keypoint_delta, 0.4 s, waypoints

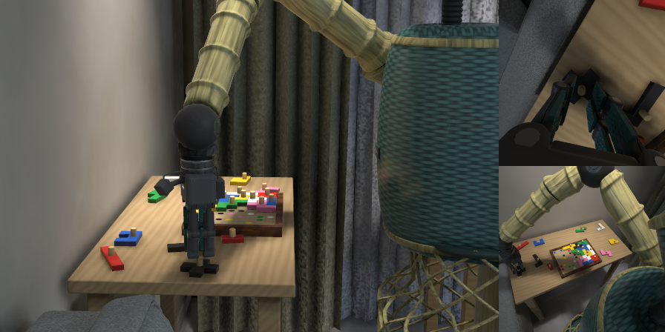R -98 448 1290, 0 100 0, -25 0 97, 28. Camera 502, 0 22 98, 100 0 0

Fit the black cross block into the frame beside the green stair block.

R500518500492500528506500473
